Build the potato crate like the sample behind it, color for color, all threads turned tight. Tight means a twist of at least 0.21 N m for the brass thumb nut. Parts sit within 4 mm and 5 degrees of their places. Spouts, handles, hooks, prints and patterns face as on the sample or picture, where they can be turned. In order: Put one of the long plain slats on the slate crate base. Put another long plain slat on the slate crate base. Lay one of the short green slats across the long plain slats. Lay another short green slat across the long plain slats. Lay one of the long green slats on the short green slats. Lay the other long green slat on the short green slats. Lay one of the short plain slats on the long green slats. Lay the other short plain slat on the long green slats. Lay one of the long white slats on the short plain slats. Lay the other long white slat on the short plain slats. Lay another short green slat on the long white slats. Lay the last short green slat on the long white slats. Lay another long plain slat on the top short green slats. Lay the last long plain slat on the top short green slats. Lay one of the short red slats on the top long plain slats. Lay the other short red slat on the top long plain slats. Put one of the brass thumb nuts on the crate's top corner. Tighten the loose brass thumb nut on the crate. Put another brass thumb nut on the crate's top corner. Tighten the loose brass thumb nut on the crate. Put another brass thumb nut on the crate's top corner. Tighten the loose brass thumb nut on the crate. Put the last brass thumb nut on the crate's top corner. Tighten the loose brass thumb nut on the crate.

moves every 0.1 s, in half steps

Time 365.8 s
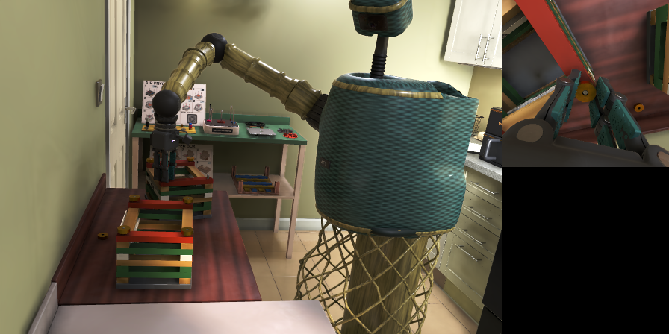C517 R439617595500600500452500412025e466517705

R501498498500604500500
R501498498500604500500
R501498498501604498500
R501498498501604498500
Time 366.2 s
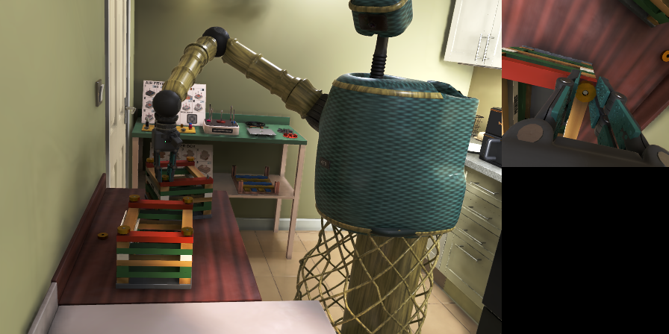C517 R439617595500600500404500473025e468511702

R501498498500606500500
R501498498500604500500
R501498498501604498500
R501500498501604498500
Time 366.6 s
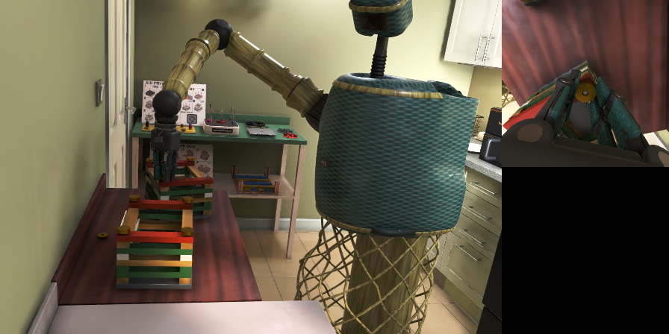C517 R439617595500600500413500550025e470504697

R501500498500604500500
R501500498500604500500
R501500498500606500500
R501500498500606500500
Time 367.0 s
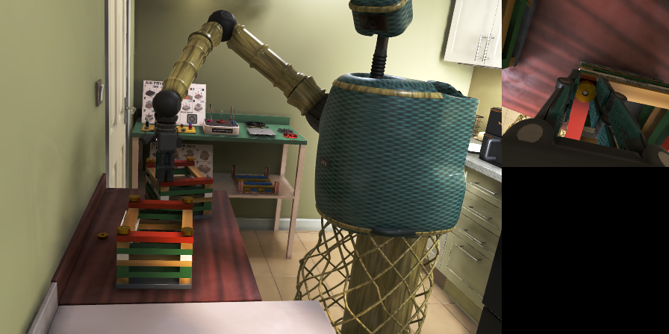C517 R439617595500600500475500597025e474496691

R501500498500604500500
R501500498500604500500
R501500498501604498500
R501500498501604498500
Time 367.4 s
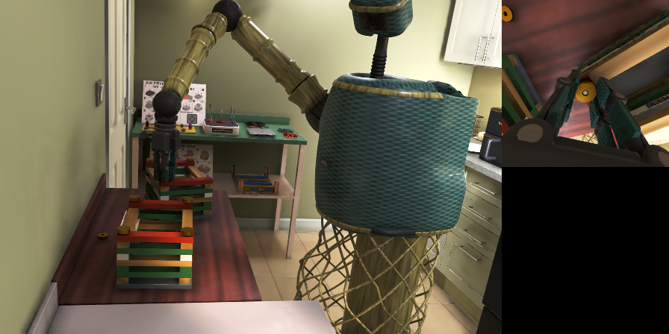C517 R439617595500600500552500586025e478486682

R501500498502606501500
R501500498502606501500
R501500496503602499500
R501500498501576498500
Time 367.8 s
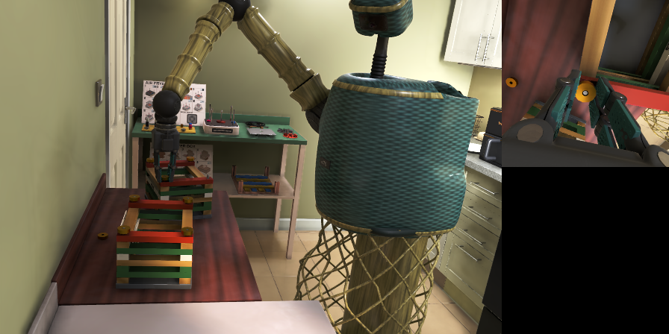C517 R439617595500600500597500523025e485477669

R501500498500534500500
hold
hold
R501500498500498500512
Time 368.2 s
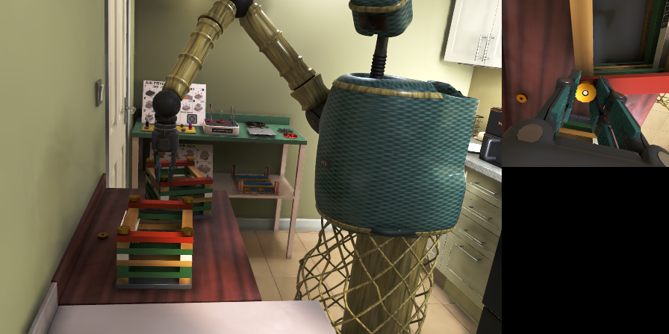C517 R439617595500600500600500507025e486475666

hold
hold
hold
R502500501500490500500
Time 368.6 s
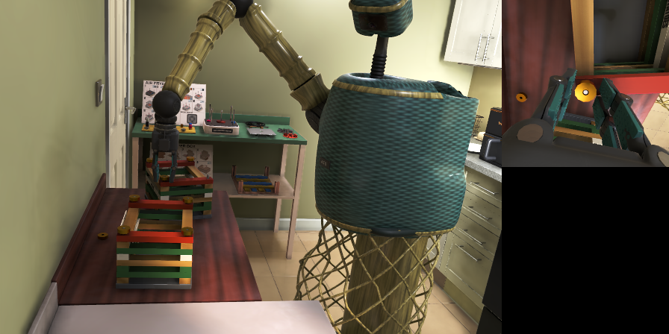C517 R439617595500600500600500508037e486475666

R503500499500452500500e486516525
R500500500500414500500
R499500502500398500500
R499500502500396500500
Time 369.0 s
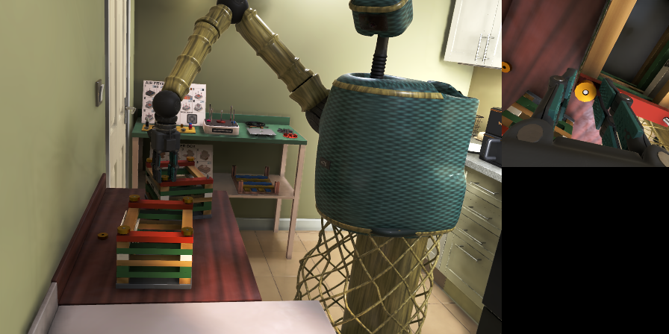C517 R439617595500600500581500559037e481481676

R501500498500396500500
R501498498500396500500
R501500498500398500500
R500500500500396500500
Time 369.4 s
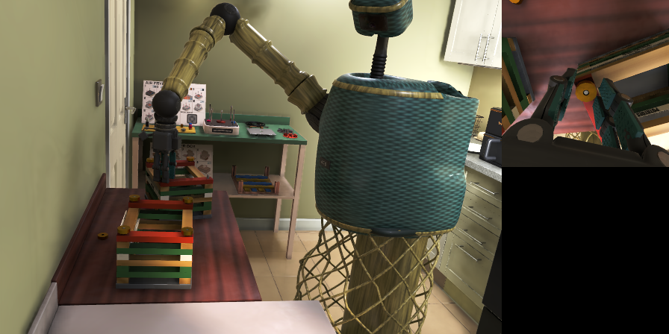C517 R439617595500600500515500599037e475492687

R500500500500396500500
R500500500498396499500
R501500498498396499500
R502500501499396502500
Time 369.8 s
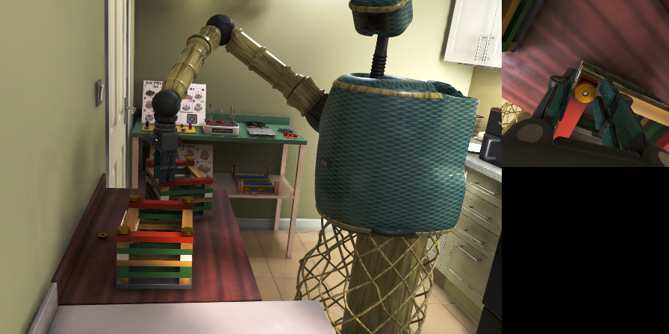C517 R439617595500600500440500580037e471502695

R502500501499396502500
R501500498500396500500
R501498498500396500500
R501500498500396500500
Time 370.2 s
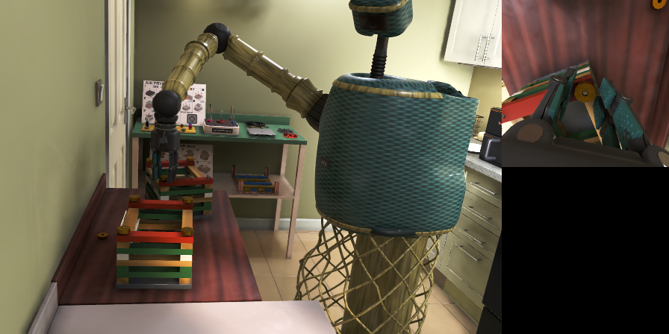C517 R439617595500600500402500522037e468509700

R500500500500396500500
R500500500500396500500
R501500498500396500500
R502500501500396500500
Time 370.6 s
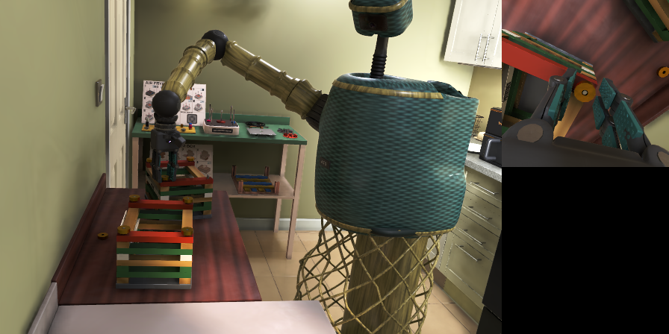C517 R439617595500600500422500437037e466516704

R501500498500396500500
R500500500500396500500
R500498500499396502500
R503500499499406502500
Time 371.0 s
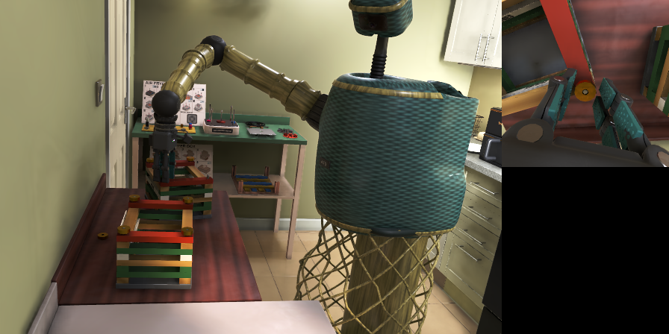C517 R439617595500600500490500400037e465521706

R503500499500446500500
R501500498500482500500
hold
R500500500500502500463
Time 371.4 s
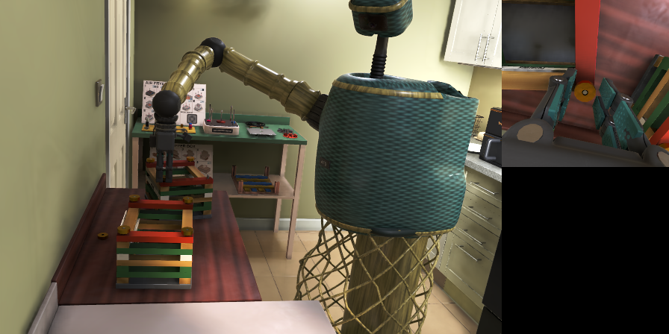C517 R439617595500600500515500401037e465523707

hold
hold
hold
R501498498500510500500
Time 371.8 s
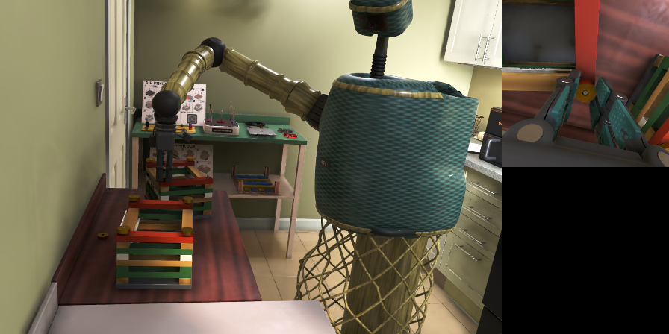C517 R439617595500600500514500401026e465523707

R501498498500548500500
R501498498500586500500
R501500498500602500500
R501500498500604500500
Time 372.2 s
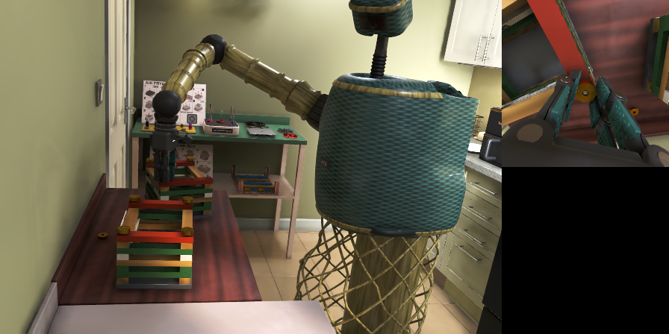C517 R439617595500600500461500408025e466519705

R501500498500604500500
R501500498501604498500
R501500498501604498500
R501500498500604500500
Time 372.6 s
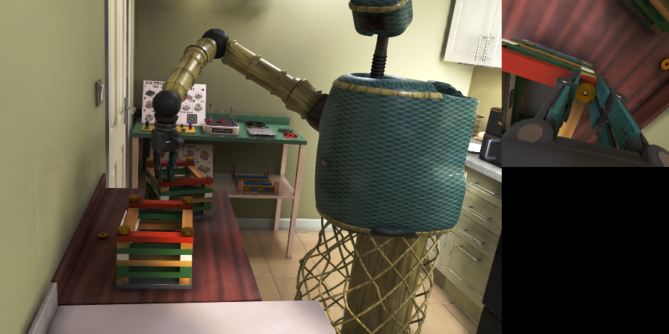C517 R439617595500600500407500463025e467513702

R501500498500604500500
R501500498501604498500
R501500498501604498500
R501500498500604500500
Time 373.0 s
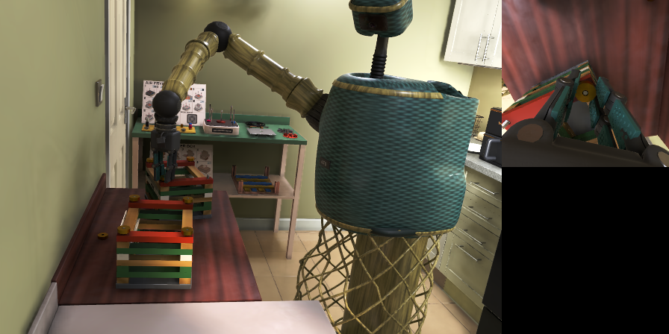C517 R439617595500600500409500541025e470506698

R501500498500606500500
R501500498500606500500
R501500498500604500500
R501500498500604500500
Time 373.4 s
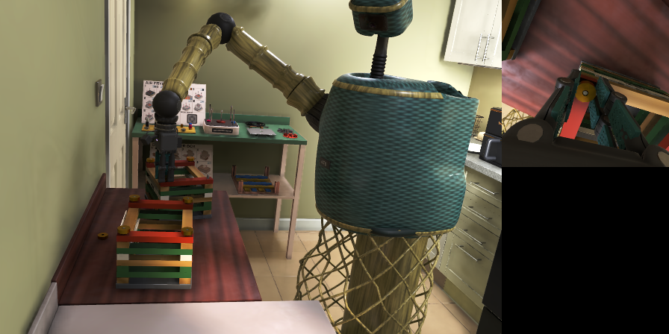C517 R439617595500600500457500590025e473498693

R501500498500604500500
R501500498500604500500
R501500498500604500500
R501500498501604498500
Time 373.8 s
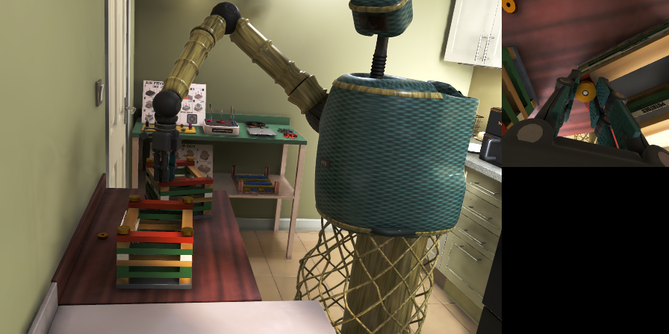C517 R439617595500600500543500590025e477489684

R501500498501604498500
R501500498500604500500
R501500498502604501500e534452432
R501500498503594499500
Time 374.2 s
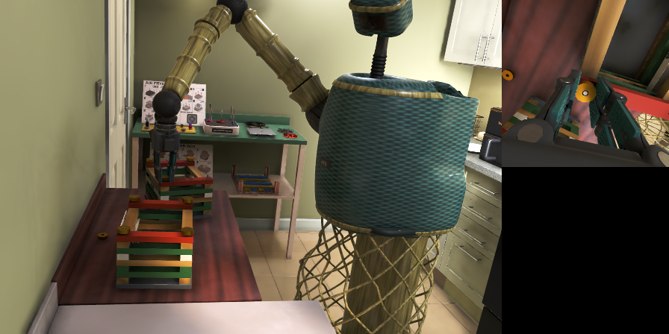C517 R439617595500600499595500532025e483479673

R501500498502556501500
R501500498500518500500
R501500498500502500500
hold
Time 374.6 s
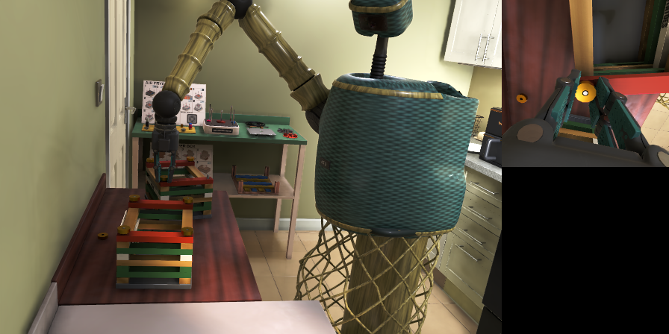C517 R439617595500600500600500507025e486476668

R501500498500498500512
hold
hold
hold
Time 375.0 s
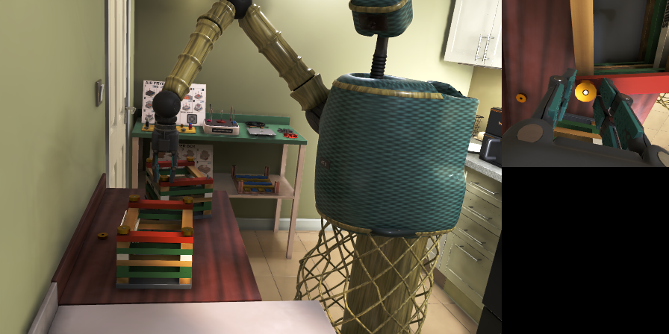C517 R439617595500600500600500508037e485476668

R502500501500490500500
R501500498500452500500
R501500498500414500500
R499500502500398500500
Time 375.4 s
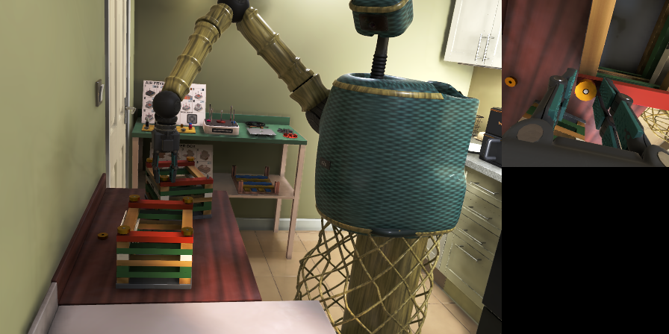C517 R439617595500600500591500541037e482480674

R499500502500396500500
R501500498500396500500
R501500498500396500500
R500500500500396500500
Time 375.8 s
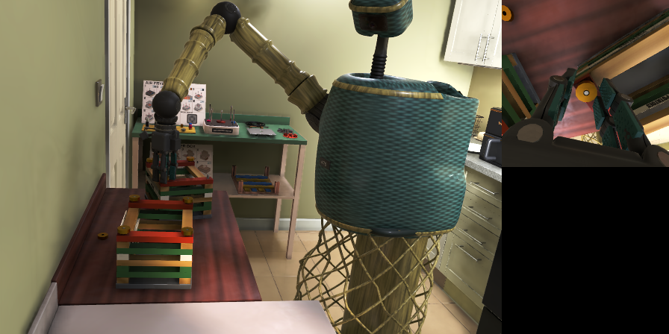C517 R439617595500600501534499594037e476491686

R500500500498396499500e482540538
R501498498498396499500
R503500499500396500500
R500500500499394502500
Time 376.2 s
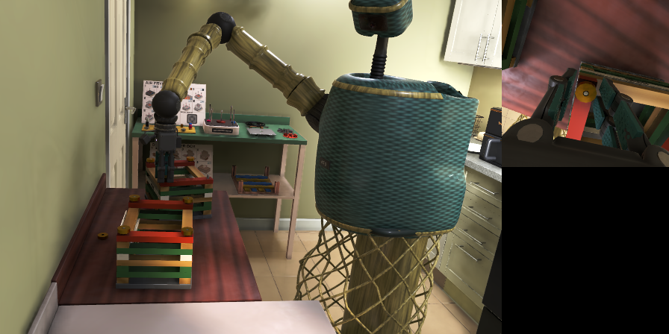C517 R439617595500600500457500590037e472500694

R500500500499396502500
R500500500500396500500
R501500498500396500500
R501500498500396500500
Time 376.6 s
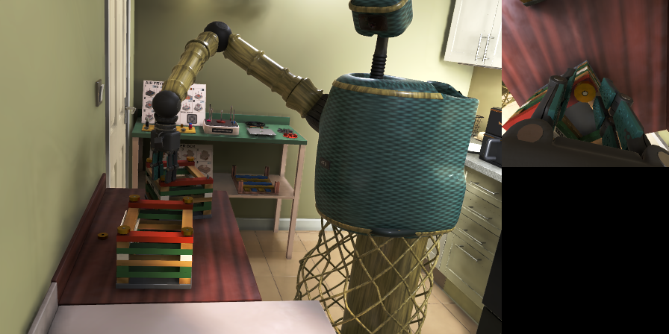C517 R439617595500600500405500532037e469508699

R502500501500396500500
R500500500500396500500
R501500498500396500500
R501500498500394500500
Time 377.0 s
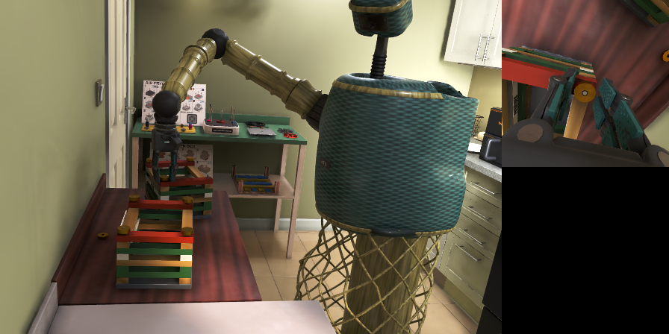C517 R439617595500600500411500454037e467515703

R502500501500396500500
R502498501500396500500
R500500500500396500500
R499500497500396500500
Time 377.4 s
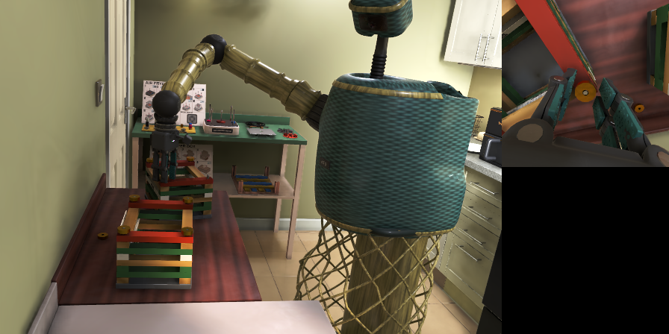C517 R439617595500600500461500408037e465520705

R501500498500406500500
R502500501500444500500
hold
R501500498
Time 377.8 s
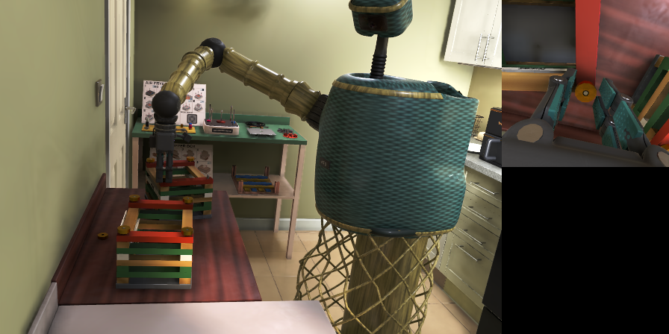C517 R439617595501600500515500401037e465523707

R501498498499500502463
hold
hold
hold
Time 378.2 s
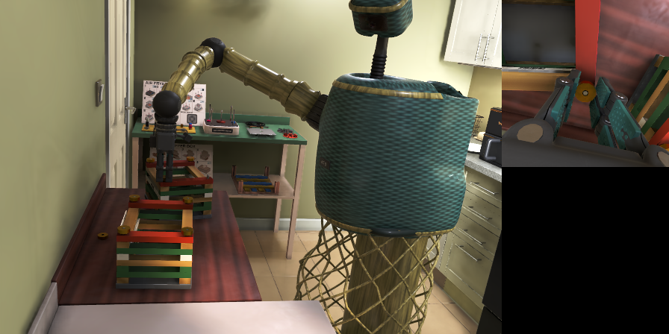C517 R439617595500600500515500401026e465523707

R501500498500510500500
R501500498501548498500
R501500498501584498500
R501500498500598500500
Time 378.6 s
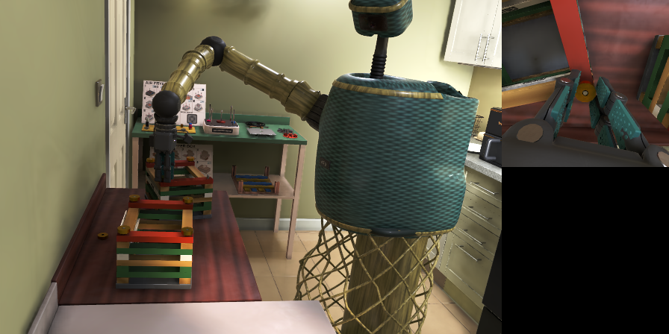C517 R439617595500600500481500402026e465521706

R501500498500600500500
R501500498500600500500
R501500498500602500500
R501500498500602500500
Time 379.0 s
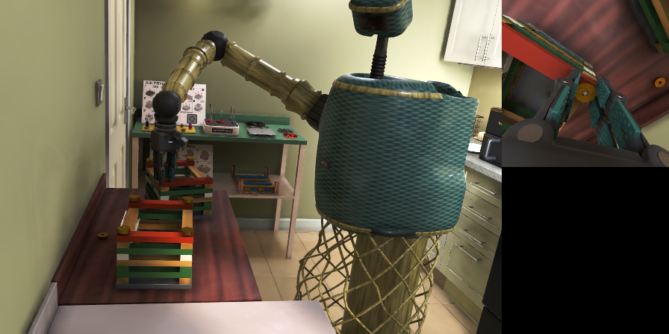C517 R439618595500600500419500442026e467515703

R501500498500602500500
R501500498500602500500
R501500498500602500500e507478488
R501500498500602500500
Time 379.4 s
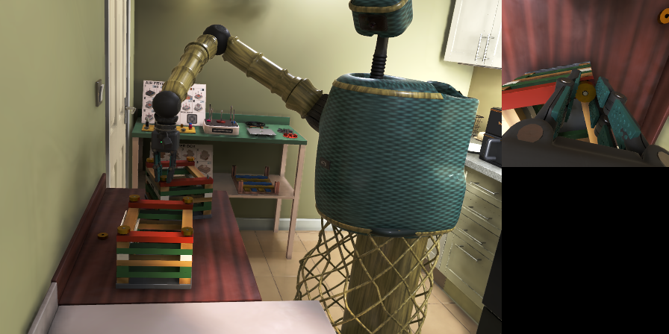C517 R439618595500600500401500515025e468510700

R501500498500602500500
R501500498500602500500
R501500498500602500500
R501500498500602500500
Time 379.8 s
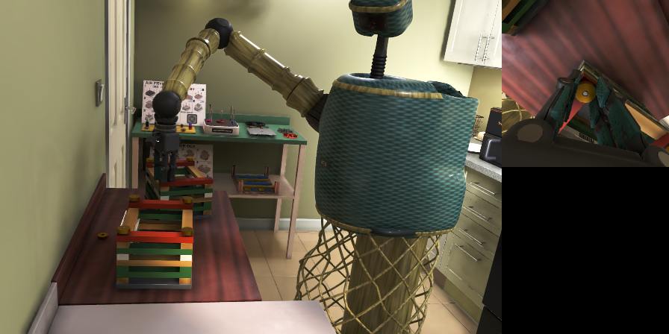C517 R439618595500600500439500579025e471503696

R501500498500602500500
R501500498500592500500
R501500498500578500500
R501500498500566500500
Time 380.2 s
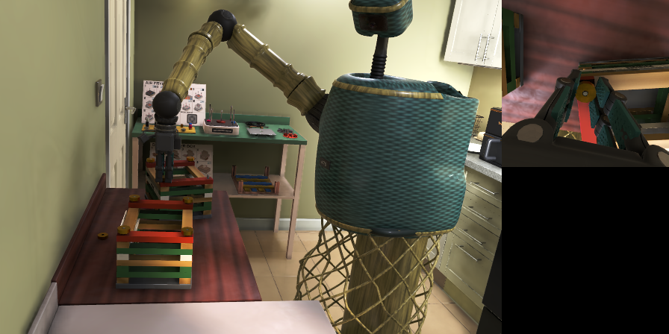C517 R439618595500600500501500600025e474496691

R501498498500554500500
R501498498500532500500
hold
hold
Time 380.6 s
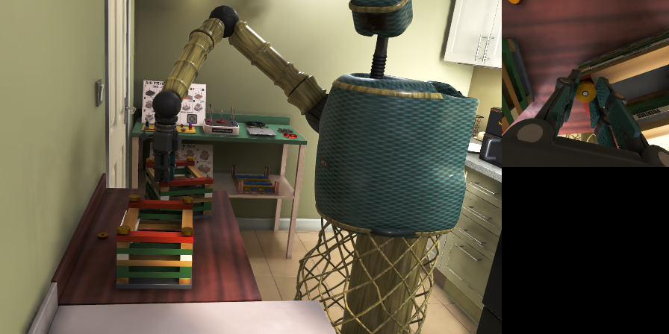C517 R439618595500600500525500597025e475493688

R501500498500534500500
R501500498500558500500
R501500498500544500500
hold
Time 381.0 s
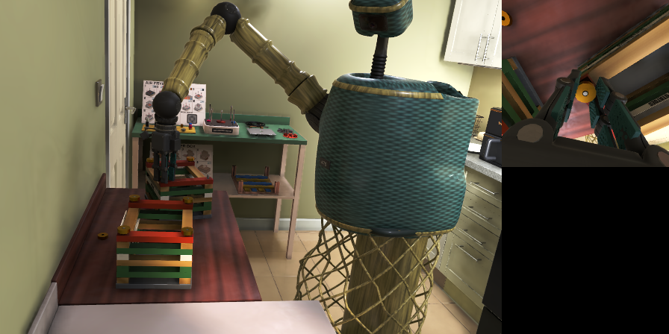C517 R439618595500600500549500587025e477490685

hold
hold
R501500498500504500512
hold
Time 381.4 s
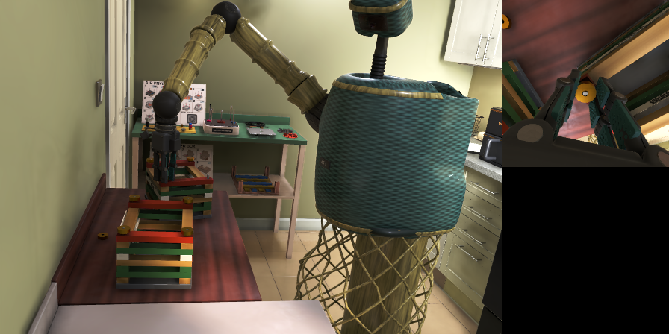C517 R439618595500600500550500586026e477489685

hold
hold
R500498500500476500500
R500498500500430500500
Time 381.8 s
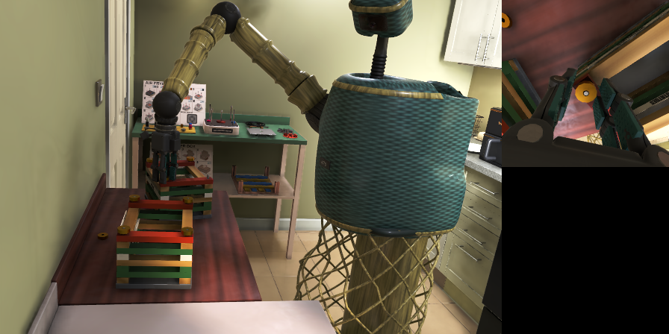C517 R439618595500600500545500589037e476490686

R500500500500400500500
R500500500500392500500
R500500500500394500500
R503500499500394500500
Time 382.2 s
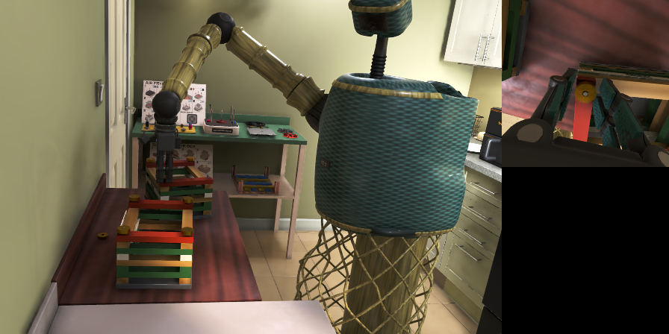C517 R439618595500600500468500595037e472500694

R503494499500416500509
R500480500500458500500
R495470492500484500500
R482468478500486500500
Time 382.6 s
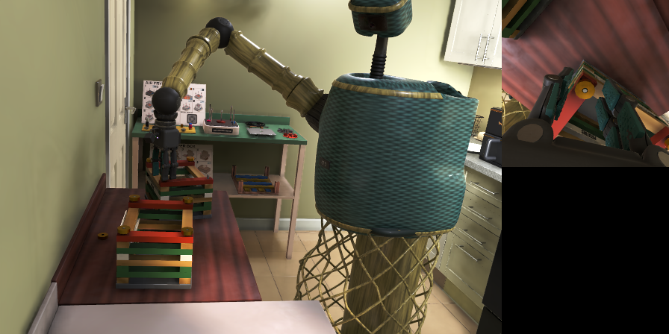C517 R439614594500600500433500575046e471503697

R467478462500480500500
R453494448500472500500
R448510440500466500500
R446520439500462500500
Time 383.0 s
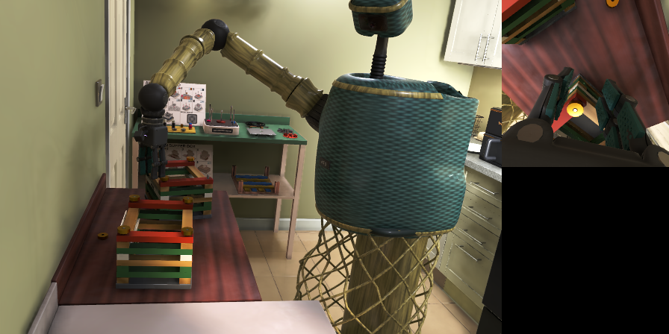C517 R429612584501600500419500559046e466506688

R448526440499462502500
R449534442499464502500
R449538442499462502500
R448542444499462502500
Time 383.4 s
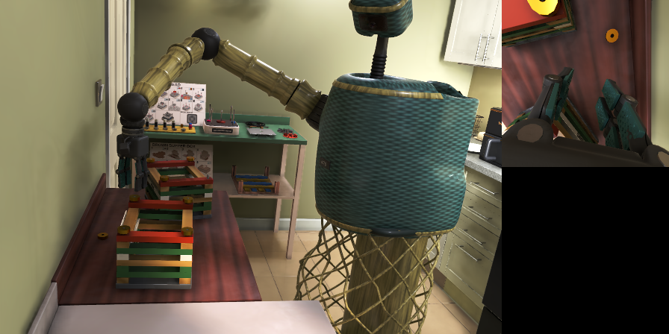C517 R418619572501600501406500534046e459515674

R450544445499464502500
R453546448499464502500
R458542452497468501500
R465538461497474501500
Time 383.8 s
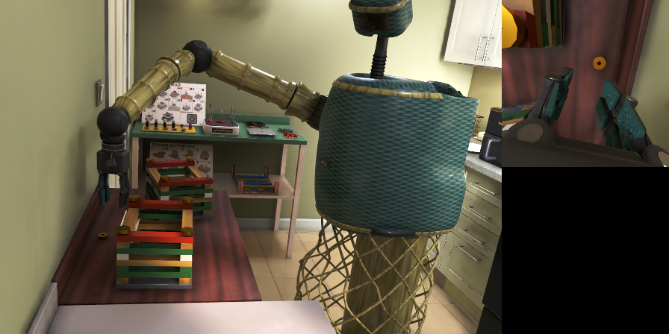C517 R407628560501600500400501507046e454527662

R474528471499480502500
R482518478499486502500
R488510487499492502500
R494508493499494502500
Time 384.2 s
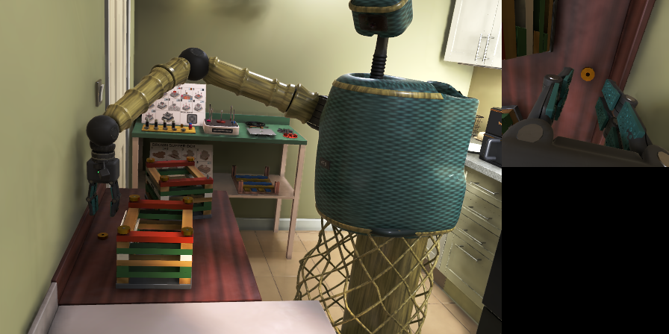C517 R402633556501600500400501496046e452532656

R497504497
R499502497
hold
hold
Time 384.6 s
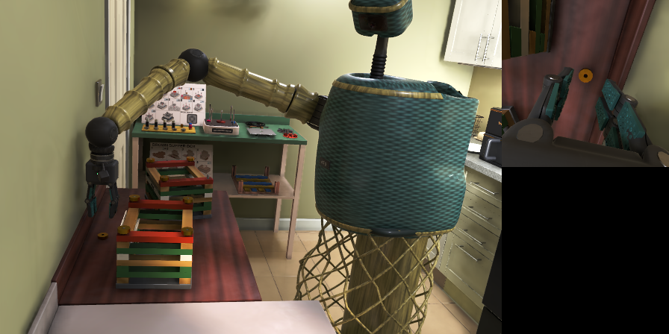C517 R402634555500600500400500494046e452533655

hold
R500510500500500500496
R500524500
R500544500
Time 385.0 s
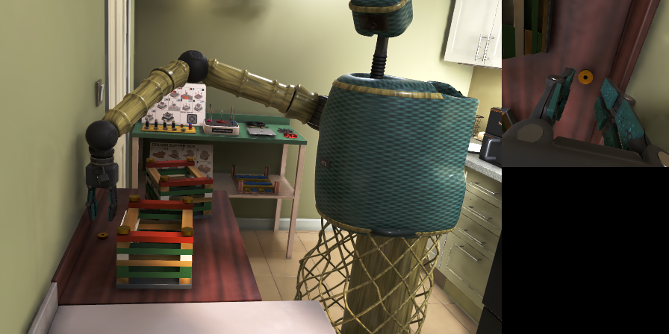C517 R402638555500600500400500494042e452534655

R500556500
R500560500
R500550500
R502538501
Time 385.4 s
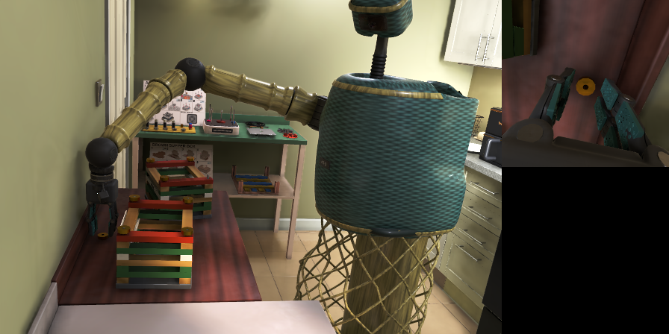C517 R402650555500600500400500494042e450541653

R500524500
R500516500
R500510500
hold
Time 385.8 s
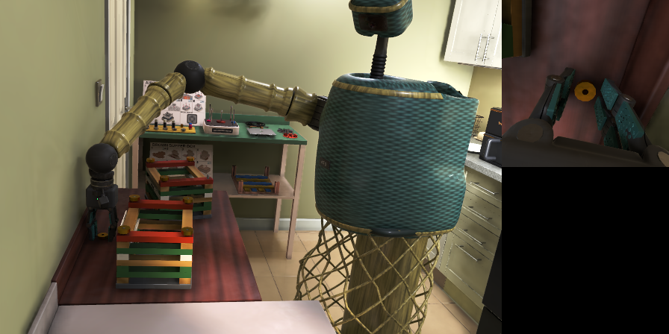C517 R401653555500600500400500494042e450543652

hold
R502500501500500500460
R502500501500500500460
R501500498500500500460
